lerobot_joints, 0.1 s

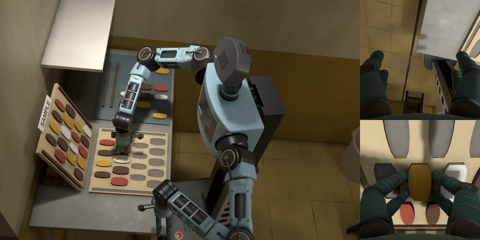R joints 60 38 -96 96 63 -69 -14, 419 -143 27, 0 0 -100, 22 98 0, 37, tips 19 -27 131, 19 26 131, -19 26 131, -19 -27 131. L joints 36 80 -55 137 -110 83 -35, 322 271 171, 0 0 -100, 0 -100 0, 112, tips 19 66 131, 19 -66 131, -19 -66 131, -19 66 131. Torso joints 798. Base. Camera 524 830 1628, -20 -55 -81, -97 20 11
{"right_j1.pos": 60.1, "right_j2.pos": 38.1, "right_j3.pos": -95.7, "right_j4.pos": 95.5, "right_j5.pos": 62.8, "right_j6.pos": -69.5, "right_j7.pos": -13.8, "right_grip.pos": 33, "right_thumb_x.pos": 18.6, "right_thumb_y.pos": -26.6, "right_thumb_z.pos": 130.5, "right_index_x.pos": 18.6, "right_index_y.pos": 26.3, "right_index_z.pos": 130.9, "right_middle_x.pos": -18.6, "right_middle_y.pos": 26.4, "right_middle_z.pos": 131.0, "right_ring_x.pos": -18.6, "right_ring_y.pos": -26.6, "right_ring_z.pos": 130.8, "left_j1.pos": 35.5, "left_j2.pos": 80.0, "left_j3.pos": -55.1, "left_j4.pos": 136.6, "left_j5.pos": -109.9, "left_j6.pos": 82.9, "left_j7.pos": -34.9, "left_grip.pos": 100, "left_thumb_x.pos": 18.6, "left_thumb_y.pos": 66.1, "left_thumb_z.pos": 131.1, "left_index_x.pos": 18.6, "left_index_y.pos": -66.1, "left_index_z.pos": 131.0, "left_middle_x.pos": -18.6, "left_middle_y.pos": -66.1, "left_middle_z.pos": 131.0, "left_ring_x.pos": -18.6, "left_ring_y.pos": 66.1, "left_ring_z.pos": 131.0, "t1.pos": 798.2, "forward.pos": 0.0, "left.pos": 0.0, "turn_left.pos": 0.0}

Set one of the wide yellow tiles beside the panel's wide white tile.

{"right_j1.pos": 60.8, "right_j2.pos": 38.8, "right_j3.pos": -95.3, "right_j4.pos": 96.9, "right_j5.pos": 63.3, "right_j6.pos": -70.4, "right_j7.pos": -13.6, "right_grip.pos": 34, "right_thumb_x.pos": 18.6, "right_thumb_y.pos": -27.9, "right_thumb_z.pos": 130.5, "right_index_x.pos": 18.6, "right_index_y.pos": 27.3, "right_index_z.pos": 130.9, "right_middle_x.pos": -18.6, "right_middle_y.pos": 27.7, "right_middle_z.pos": 130.9, "right_ring_x.pos": -18.6, "right_ring_y.pos": -27.9, "right_ring_z.pos": 130.7, "left_j1.pos": 35.5, "left_j2.pos": 80.0, "left_j3.pos": -55.1, "left_j4.pos": 136.6, "left_j5.pos": -109.9, "left_j6.pos": 82.9, "left_j7.pos": -34.9, "left_grip.pos": 100, "left_thumb_x.pos": 18.6, "left_thumb_y.pos": 66.1, "left_thumb_z.pos": 131.0, "left_index_x.pos": 18.6, "left_index_y.pos": -66.2, "left_index_z.pos": 131.0, "left_middle_x.pos": -18.6, "left_middle_y.pos": -66.2, "left_middle_z.pos": 131.0, "left_ring_x.pos": -18.6, "left_ring_y.pos": 66.2, "left_ring_z.pos": 131.0, "t1.pos": 798.3, "forward.pos": -0.1, "left.pos": -0.2, "turn_left.pos": 0.0}
